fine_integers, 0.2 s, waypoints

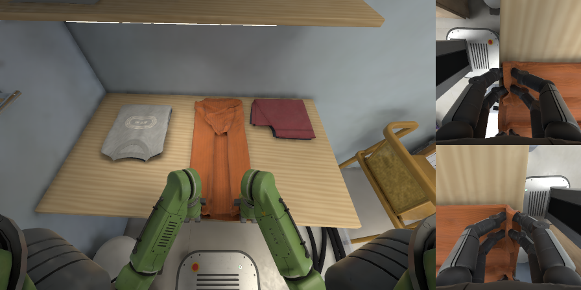R 292 -105 20, 1 0 -100, -100 0 -1, 0, tips 18 -9 147, 18 7 148, -18 6 147, -18 -12 147. L 294 86 20, 0 0 -100, 100 0 0, 0, tips 18 9 144, 18 -5 147, -18 -5 147, -18 11 147. Base. Head 0 54. Camera 103 0 714, 58 0 -81, 0 -100 0
29235,-10486,1959,-22198,22207,-106,17,1830,-891,14704,1842,726,14769,-1842,557,14736,-1842,-1201,14670,29371,8627,1989,22235,22143,-47,0,1784,886,14448,1842,-456,14684,-1842,-470,14737,-1842,1060,14668,0,0,0,-9,9498

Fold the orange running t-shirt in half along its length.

29735,-10486,3959,-22047,22340,-18,0,1832,2816,12138,1842,-3962,10603,-1842,-4133,10557,-1842,3609,10862,29871,8626,3989,22189,22310,-10,0,1839,-2257,12358,1842,4063,10655,-1842,4319,10474,-1842,-3787,10803,-23,4,0,-9,9493
